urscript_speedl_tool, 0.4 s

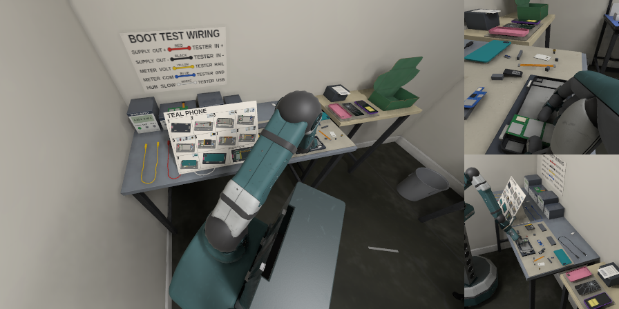R 389 663 633, -10 78 61, 99 2 13, 15, tips 16 21 107, 19 58 109, 6 44 66. Base. Head -59 50. Camera 1540, 0 77 64, 100 0 0

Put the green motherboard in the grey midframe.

speedl(in_tool([-0.006, 0.001, 0.009, 0.00, -0.01, 0.01]), a=5)
rq_move(255)
set_thumb([0.000, 0.000, 0.000])
set_index([0.000, 0.000, 0.000])
set_middle([0.000, 0.000, 0.000])
set_base([0.000, 0.000, 0.000])
set_head([0.00, 0.00])
